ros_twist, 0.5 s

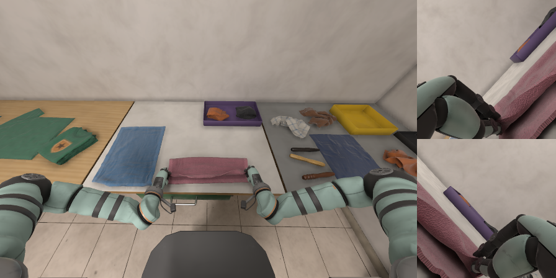R 416 -178 852, 59 5 -81, 81 7 59, 0, tips 13 32 105, 18 44 106, 3 40 106. L 404 183 853, 59 -3 -81, -81 4 -59, 0, tips 12 -32 105, 19 -43 106, 4 -41 105. Base. Head 0 45. Camera 105 0 1438, 66 0 -75, 0 -100 0

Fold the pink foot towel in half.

right_twist: {linear: {x: -0.013, y: 0.000, z: -0.003}, angular: {x: 0.00, y: 0.00, z: 0.00}}
right_gripper: {position: 0.000}
right_thumb: {thumb_x: 0.000, thumb_y: 0.000, thumb_z: 0.000}
right_index: {index_x: 0.000, index_y: 0.000, index_z: 0.000}
right_middle: {middle_x: 0.000, middle_y: 0.000, middle_z: 0.000}
left_twist: {linear: {x: -0.013, y: 0.000, z: -0.004}, angular: {x: 0.00, y: 0.00, z: 0.00}}
left_gripper: {position: 0.000}
left_thumb: {thumb_x: 0.000, thumb_y: 0.000, thumb_z: 0.000}
left_index: {index_x: 0.000, index_y: 0.000, index_z: 0.000}
left_middle: {middle_x: 0.000, middle_y: 0.000, middle_z: 0.000}
cmd_vel: {linear: {x: 0.000, y: 0.000}, angular: {z: 0.000}}
head: {pan: 0.00, tilt: 0.00}
